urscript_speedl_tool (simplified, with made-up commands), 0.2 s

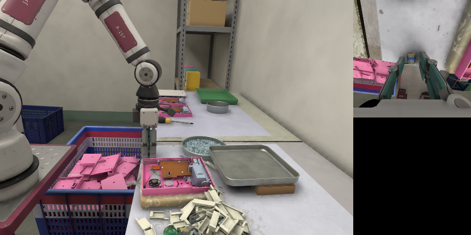R -79 337 658, -1 100 0, 22 0 -98, 36. Camera 1110, 1 32 95, 100 -4 0

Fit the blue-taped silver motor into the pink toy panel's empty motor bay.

speedl(in_tool([0.003, -0.010, -0.001, 0.00, 0.00, 0.00]), a=5)
rq_move(228)
